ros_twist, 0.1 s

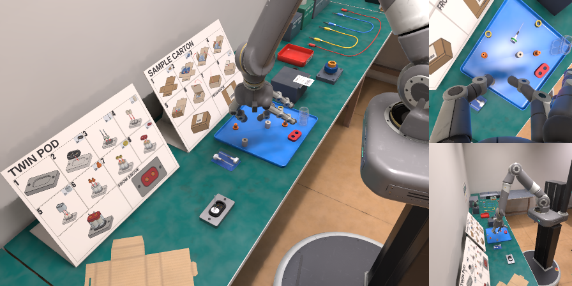R 471 -186 109, 4 -30 -95, -95 -30 5, 30, tips 0 -28 176, 30 125 157, 0 25 178, -30 125 157. Camera 289 750 880, 23 -69 -68, -95 -31 -1

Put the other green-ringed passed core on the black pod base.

twist: {linear: {x: -0.010, y: -0.175, z: -0.038}, angular: {x: -0.14, y: 0.02, z: -0.67}}
gripper: {position: 0.030}
thumb: {thumb_x: 0.000, thumb_y: 0.000, thumb_z: 0.000}
index: {index_x: 0.000, index_y: 0.000, index_z: 0.000}
middle: {middle_x: 0.000, middle_y: 0.000, middle_z: 0.000}
ring: {ring_x: 0.000, ring_y: 0.000, ring_z: 0.000}
